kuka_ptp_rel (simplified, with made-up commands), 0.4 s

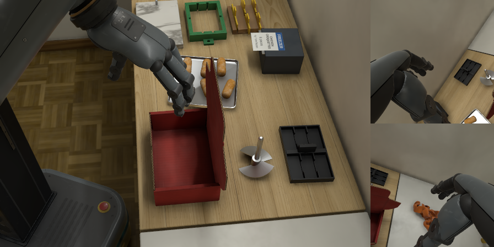R joints 84 66 -39 108 -103 101 -125, 495 -103 1275, 0 0 -100, 100 0 0, 96, tips 17 -13 122, 29 106 124, 6 107 125, -18 107 121. L joints 48 80 -12 126 78 -96 51, 522 263 1259, 0 0 -100, -100 0 0, 96, tips 17 13 122, 29 -106 123, 6 -107 125, -18 -107 121. Torso joints 701. Base. Camera 703 -525 1774, -21 58 -79, 94 33 -1

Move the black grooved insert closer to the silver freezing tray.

R: PTP_REL {A1 -0.66, A2 0.10, A3 -0.21, A4 -0.93, A5 -0.26, A6 -0.81, A7 -1.02}
L: PTP_REL {A1 2.27, A2 -1.36, A3 -2.73, A4 -1.17, A5 -1.10, A6 -0.38, A7 0.10}
SET_base({forward 26.0, left -0.8, turn_left -3.95})
